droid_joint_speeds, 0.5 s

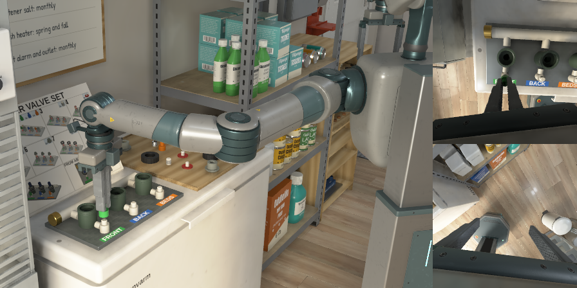R joints 112 35 -82 110 -65 103 -101, 504 -140 1162, 0 0 -100, 0 -100 0, 128. L joints 92 133 -87 78 88 -94 -1, -36 870 944, 0 0 -100, 82 -57 0, 12. Torso joints 673. Base. Camera -1382 915 1691, 89 -22 -40, -23 -97 4

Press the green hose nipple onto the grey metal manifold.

[0.00, 0.00, 0.00, 0.00, 0.00, 0.00, 0.00, 0.00, 0.05, 0.00, -0.10, 0.00, -0.02, 0.07, 0.00, 1.00, 0.000, 0.000, 0.000, 0.000]
